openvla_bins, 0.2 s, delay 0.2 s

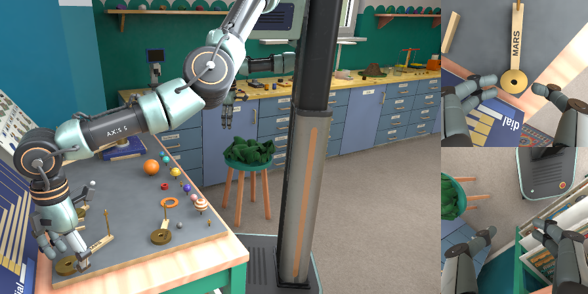R 35 -108 1359, -1 91 42, -21 41 -89, 60, tips 0 -39 146, 12 38 146, -12 38 146. L -300 224 606, -1 92 40, 85 22 -49, 51, tips 0 34 131, 12 -33 132, -12 -34 132. Base. Camera 477, 1 -92 -39

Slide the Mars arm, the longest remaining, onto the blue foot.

128 128 128 128 128 128 121 128 128 128 128 128 128 128 128 128 128 131 130 128 128 128 78 128 121 126 128 135 126 128 134 127 128 128 128
